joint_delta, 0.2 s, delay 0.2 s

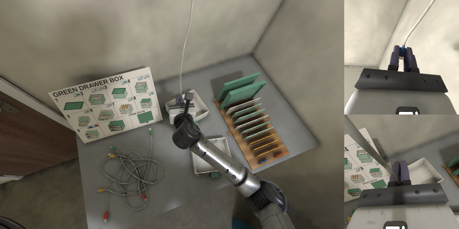R joints 34 12 -66 105 -19 -59 -122, 524 82 244, 87 38 -32, 40 -92 0, 3. L joints 145 24 -88 65 104 -62 -137, 531 82 995, 82 -49 -31, 39 86 -33, 14. Torso joints 577. Base. Head 17 66. Camera 217 18 803, 39 12 -91, 29 -96 0

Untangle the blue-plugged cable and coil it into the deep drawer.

R467513496441449577544497 L493500470545526462533486 B500500500
